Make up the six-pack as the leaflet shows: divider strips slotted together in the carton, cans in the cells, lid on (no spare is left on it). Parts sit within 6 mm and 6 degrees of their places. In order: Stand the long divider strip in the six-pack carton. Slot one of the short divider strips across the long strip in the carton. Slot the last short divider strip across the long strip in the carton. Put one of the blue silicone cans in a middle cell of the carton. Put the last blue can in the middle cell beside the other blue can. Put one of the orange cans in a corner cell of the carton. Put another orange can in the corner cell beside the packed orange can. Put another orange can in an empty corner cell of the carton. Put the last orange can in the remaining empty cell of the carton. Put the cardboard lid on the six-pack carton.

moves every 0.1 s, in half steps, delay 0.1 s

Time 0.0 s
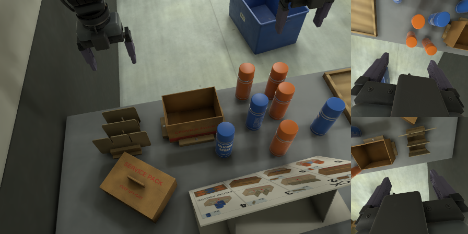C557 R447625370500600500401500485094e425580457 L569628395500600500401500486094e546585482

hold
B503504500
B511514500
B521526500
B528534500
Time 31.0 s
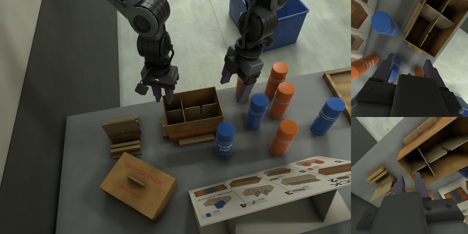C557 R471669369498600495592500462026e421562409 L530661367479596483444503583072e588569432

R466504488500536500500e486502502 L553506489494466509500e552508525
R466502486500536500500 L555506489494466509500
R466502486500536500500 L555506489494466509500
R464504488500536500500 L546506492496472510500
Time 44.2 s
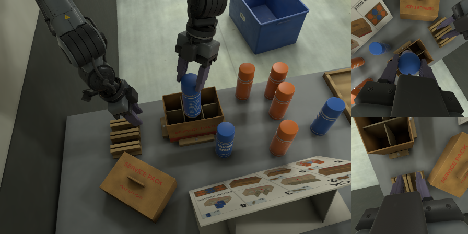C557 R453670353526597499502498400030e402575415 L495641361477593470420500560050e568563427

R474504465499536494500
R477506468499536494500
R477504468499538494500
R475504469501536494500
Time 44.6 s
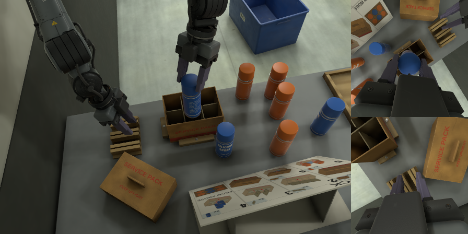C557 R446671345529595489470498404030e400578416 L495641361477593470420500560050e568563427

R473504469501536494500
R479502472499532494500
R483504479499522496500
R492502488500514498500
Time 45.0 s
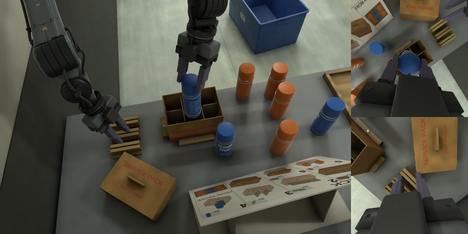C557 R442672340530594484452500412030e399580417 L495641361477593470420500560050e568563427

R499500494
hold
hold
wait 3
R500498500
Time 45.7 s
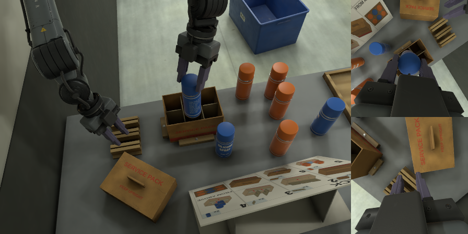C557 R442672339530594483450500413030e399580417 L495641361477593470420500560050e568563427

hold
hold
hold
L500510500
L500520500498500498500
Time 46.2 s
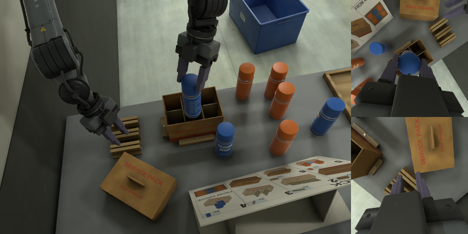C557 R442672339530594483450500413030e399580417 L495641361477593470420500560050e568563427

L500526500
L500530500
L500542500
L500554500
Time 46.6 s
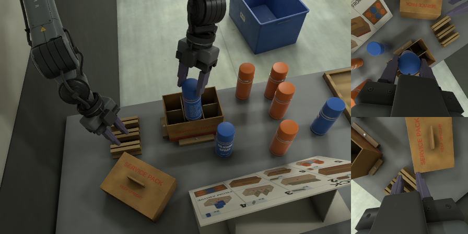C557 R442672339530594483450500413030e399580417 L495649361478593469420501560050e567568427

L500566500
R500500498 L500574500
L500568500e487534504
L500554500e487526502
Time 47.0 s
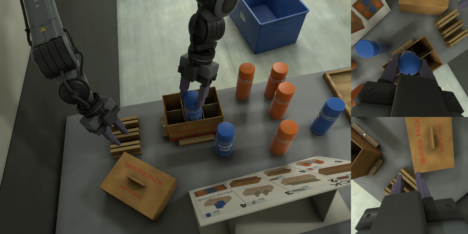C557 R442672339530594483450500413030e399580417 L495663361478593470420501560050e564576427

Re498494500 L502538498e491520503
L500524500e492514501
L500510500
hold
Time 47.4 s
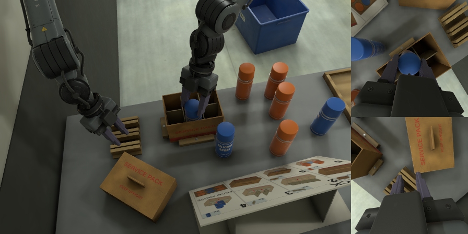C557 R442672339530594483450500413030e399579417 L495671361478593469420501560050e562579428

hold
L500500500500500500510
hold
hold
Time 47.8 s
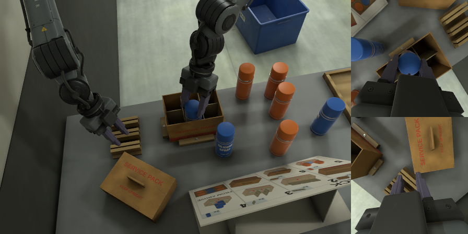C557 R442672339530594483450500413030e399580417 L495671361478593469420501560050e563580428

hold
L500498500
L500478500
L502456498500500500512
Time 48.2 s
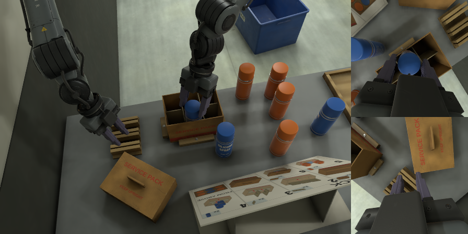C557 R442672339530594483450500413030e399580417 L495670361478593469420501560060e563579427

L519446485
L536450470
L557472455502500500500
L568500445
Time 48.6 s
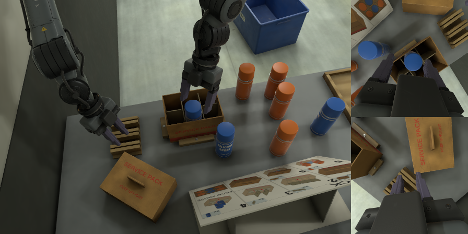C557 R442672339530594483450500413030e399580417 L503659355478593470420500560072e567573427

L571512441
L567514445
L552510458
L535506472
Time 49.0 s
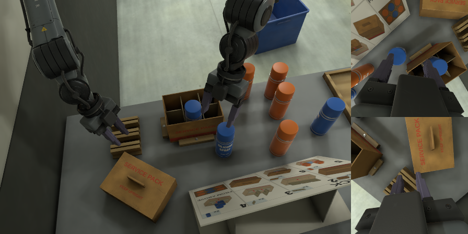C557 R442672339530594483450500413030e399580417 L516662344478593470420500560072e564575427

L517504485500498500500
hold
L500500500
hold
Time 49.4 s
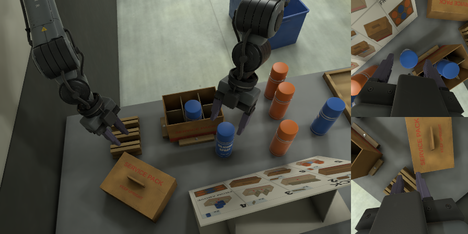C557 R442672339530594483450500413030e399580417 L519662341478593470420500559072e563575427

hold
hold
L498516500
L500532502500502500500
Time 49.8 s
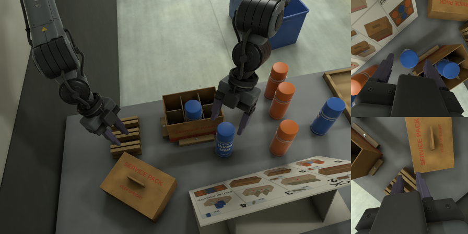C557 R442672339530594483450500413030e399580417 L519663341478593470419500559072e562576427

L500538502
L502534500500500500460
L500524500498500500460
L500516500498500500460
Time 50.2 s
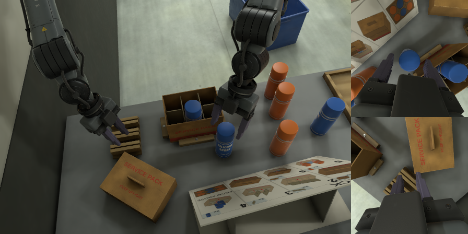C557 R442672339530594483450500413030e399580417 L519670341477593470420500560072e560581428

hold
L500502500500500500460
L500500498500500500460
L500500498500500500490
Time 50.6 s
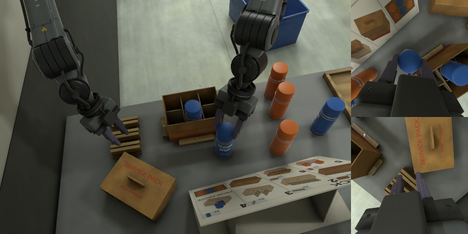C557 R442672339530594483450500413030e399580417 L519672341478593470420500560050e559581428

L500500500500500500490
L500500500500500500490
hold
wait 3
L500474500e516478499
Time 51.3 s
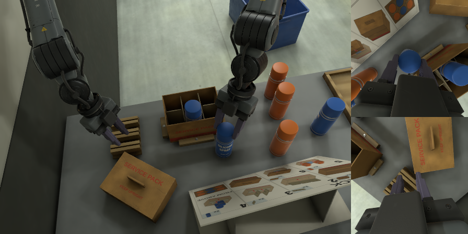C557 R442672339530594483450500413030e399580417 L519672341478593470420500560050e559581428

L500442500e528460493
L503412496e534444494
L498396500e535438498
L493390507e531436497
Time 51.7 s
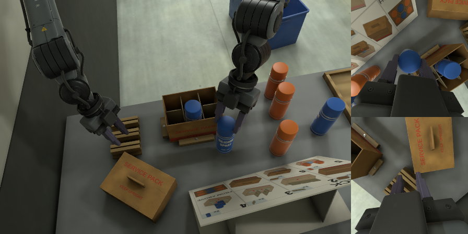C557 R442672339530594483450500413030e399580417 L519658341478593470420500560050e566570427

L487394518e532438502
L473406538e537444507
L457422558
L445442572
